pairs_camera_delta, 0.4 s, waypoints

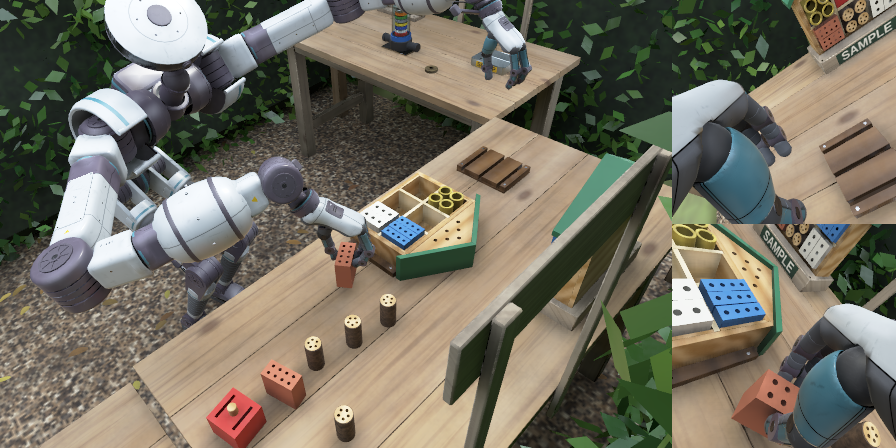R 23 69 1155, 7 73 68, 98 7 -19, 30, tips 22 32 153, 29 83 155, 6 83 155. L 459 -409 1421, 8 73 68, -68 -46 57, 51, tips 21 -23 153, 30 -94 155, 6 -94 154. Camera 940, -7 -73 -68

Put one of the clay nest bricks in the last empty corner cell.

R: position x=+18 y=-72 z=-22 rotation rx=+0.2 ry=+2.4 rz=+2.5 grip=-15 thumb thumb_x=+2 thumb_y=+23 thumb_z=-6 index index_x=+0 index_y=-14 index_z=-4 middle middle_x=+0 middle_y=-8 middle_z=-2 | L: position x=+0 y=+0 z=+0 thumb thumb_x=+0 thumb_y=+0 thumb_z=+0 index index_x=+0 index_y=+0 index_z=+0 middle middle_x=+0 middle_y=+0 middle_z=+0
